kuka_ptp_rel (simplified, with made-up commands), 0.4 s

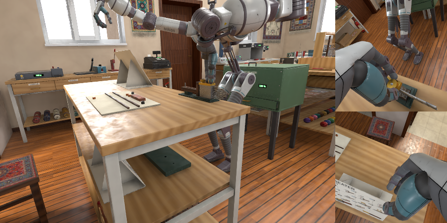R joints 131 34 -67 41 -94 111 -169, 853 -383 1299, -51 19 -84, 86 11 -50, 30, tips 21 33 153, 30 83 154, 6 83 154. L joints 117 76 -98 82 123 -100 -117, 574 571 924, -3 1 -100, 56 83 -1, 18, tips 22 -38 153, 34 -77 155, 8 -74 154. Torso joints 427. Camera 1108 1272 1034, -39 -88 -29, -91 42 -4

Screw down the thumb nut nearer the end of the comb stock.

R: PTP_REL {A1 0.00, A2 0.06, A3 0.03, A4 0.23, A5 0.03, A6 0.03, A7 0.16}
R: GRIP(29.4)
L: PTP_REL {A1 -1.18, A2 3.31, A3 1.44, A4 1.52, A5 2.98, A6 7.46, A7 11.79}
L: GRIP(23.1)
L: SET_thumb({thumb_x 0.0, thumb_y 4.6, thumb_z 0.3})
L: SET_index({index_x 0.3, index_y -3.5, index_z 0.2})
L: SET_middle({middle_x 0.0, middle_y -4.1, middle_z -0.2})
